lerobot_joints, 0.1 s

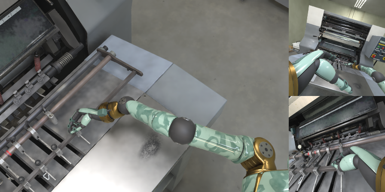R joints 114 11 -39 64 113 -42 -17, 590 -351 1056, 65 62 -44, 57 -78 -26, 0, tips 17 42 102, 14 50 103, 3 38 58. L joints 124 50 105 78 136 67 -131, 376 74 1347, -24 -85 -46, -95 30 -5, 81, tips 13 10 103, 18 -89 104, 3 -89 105. Torso joints 725. Camera 429 126 2176, -6 -46 -88, -100 9 2
{"right_j1.pos": 114.2, "right_j2.pos": 11.1, "right_j3.pos": -39.1, "right_j4.pos": 63.7, "right_j5.pos": 112.8, "right_j6.pos": -42.0, "right_j7.pos": -16.5, "right_grip.pos": 0, "right_thumb_x.pos": 17.1, "right_thumb_y.pos": 41.8, "right_thumb_z.pos": 102.2, "right_index_x.pos": 14.4, "right_index_y.pos": 50.4, "right_index_z.pos": 103.1, "right_middle_x.pos": 3.5, "right_middle_y.pos": 37.9, "right_middle_z.pos": 58.3, "left_j1.pos": 123.5, "left_j2.pos": 49.5, "left_j3.pos": 105.0, "left_j4.pos": 78.4, "left_j5.pos": 136.1, "left_j6.pos": 67.1, "left_j7.pos": -130.7, "left_grip.pos": 100, "left_thumb_x.pos": 12.7, "left_thumb_y.pos": 10.3, "left_thumb_z.pos": 103.3, "left_index_x.pos": 17.8, "left_index_y.pos": -89.0, "left_index_z.pos": 104.3, "left_middle_x.pos": 3.4, "left_middle_y.pos": -89.5, "left_middle_z.pos": 105.3, "t1.pos": 725.2}

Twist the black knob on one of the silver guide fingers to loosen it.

{"right_j1.pos": 110.9, "right_j2.pos": 16.6, "right_j3.pos": -37.8, "right_j4.pos": 55.0, "right_j5.pos": 108.1, "right_j6.pos": -50.5, "right_j7.pos": -15.4, "right_grip.pos": 0, "right_thumb_x.pos": 17.0, "right_thumb_y.pos": 64.4, "right_thumb_z.pos": 88.4, "right_index_x.pos": 17.2, "right_index_y.pos": 29.9, "right_index_z.pos": 93.7, "right_middle_x.pos": 3.1, "right_middle_y.pos": 41.1, "right_middle_z.pos": 70.4, "left_j1.pos": 123.5, "left_j2.pos": 49.9, "left_j3.pos": 105.1, "left_j4.pos": 78.4, "left_j5.pos": 136.3, "left_j6.pos": 67.4, "left_j7.pos": -131.0, "left_grip.pos": 100, "left_thumb_x.pos": 12.7, "left_thumb_y.pos": 10.3, "left_thumb_z.pos": 103.3, "left_index_x.pos": 17.8, "left_index_y.pos": -89.0, "left_index_z.pos": 104.3, "left_middle_x.pos": 3.4, "left_middle_y.pos": -89.5, "left_middle_z.pos": 105.3, "t1.pos": 725.1}
